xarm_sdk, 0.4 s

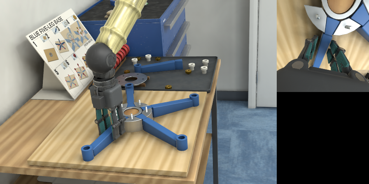R 785 29 52, 0 0 -100, -91 41 0, 40. Base. Camera 481 1058 657, 18 -89 -42, -98 -15 -10
arm.set_servo_cartesian([785.4, 29.0, 52.0, 179.8, -0.1, -114.2])
arm.set_gripper_position(301)
base.move(0.0, 0.0, 0.0)

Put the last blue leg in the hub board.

arm.set_servo_cartesian([780.1, -4.7, 107.7, 179.9, 0.0, -114.7])
